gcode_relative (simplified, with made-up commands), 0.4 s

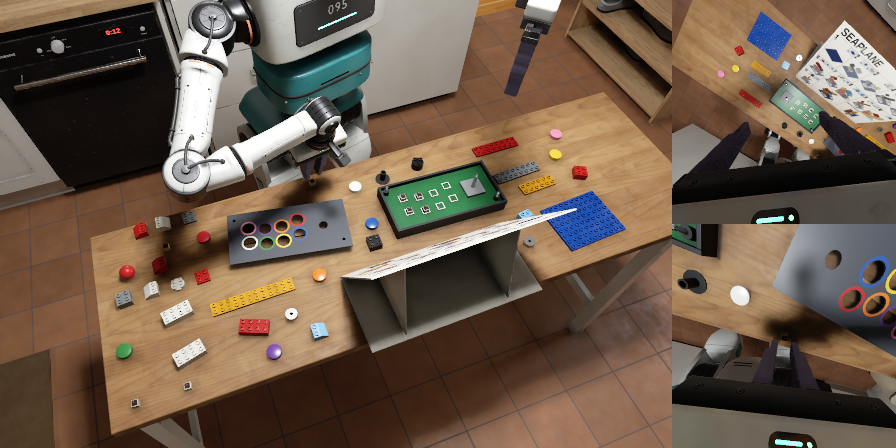R 216 -127 53, -26 2 -97, -8 -100 1, 23. L 481 199 403, 0 0 -100, 50 -87 0, 128. Base. Camera 928 -543 1046, -46 31 -83, 57 82 -1

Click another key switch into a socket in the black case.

T1 G91 G1 X0.5 Y0.4 Z-15.1
